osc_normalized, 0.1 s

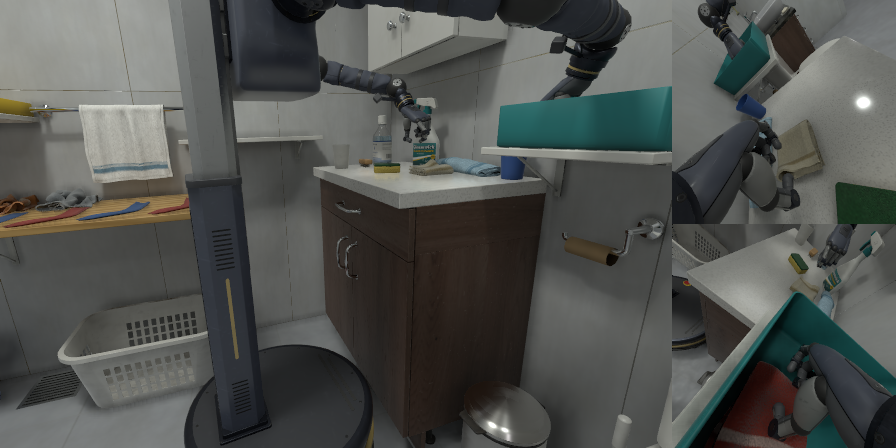R 596 -310 970, -1 -19 -98, 9 98 -19, 31, tips 16 14 107, 16 77 108, 6 44 74, -10 40 66, -22 39 59. L 579 168 962, 11 1 -99, -8 100 0, 24, tips 17 -20 106, 16 -75 108, 6 -43 74, -10 -40 66, -22 -39 59. Base. Camera -162 -812 1000, 38 89 -26, 91 -41 -3

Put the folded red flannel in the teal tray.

[0.000, 0.013, 0.003, 0.000, 0.000, 0.000, 0.37, 0.000, 0.007, -0.001, 0.000, 0.000, 0.000, 0.000, 0.000, 0.000, 0.000, 0.000, 0.000, 0.000, 0.000, 0.000, 0.000, 0.000, 0.000, 0.000, 0.000, 0.000, 0.48, 0.000, 0.000, 0.000, 0.000, 0.000, 0.000, 0.000, 0.000, 0.000, 0.000, 0.000, 0.000, 0.000, 0.000, 0.000, 0.000, 0.000, 0.000]
